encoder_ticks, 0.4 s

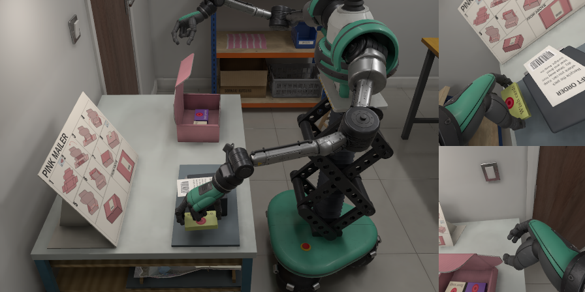R joints 55 50 -35 94 66 -61 58, 621 -214 263, 16 65 -74, 96 -28 -3, 33, tips 15 23 124, 24 71 125, 7 71 125, -10 40 66, -22 39 60. L joints 32 68 -27 67 76 -49 -8, 528 583 66, 0 0 -100, -99 -11 0, 85, tips 15 2 124, 24 -97 125, 6 -98 125, -10 -40 58, -21 -40 52. Torso joints 307. Base. Camera 480 1403 901, 0 -81 -58, -100 0 0
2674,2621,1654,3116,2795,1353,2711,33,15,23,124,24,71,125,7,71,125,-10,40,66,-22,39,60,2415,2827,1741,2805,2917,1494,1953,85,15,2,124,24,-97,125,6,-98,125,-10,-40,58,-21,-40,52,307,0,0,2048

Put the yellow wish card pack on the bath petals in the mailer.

2674,2622,1654,3116,2796,1353,2711,33,15,23,124,24,71,125,7,71,125,-10,40,65,-21,39,60,2439,2891,1762,2927,2902,1407,2052,70,16,-18,125,23,-86,126,6,-90,125,-11,-41,57,-21,-41,52,307,0,0,2048
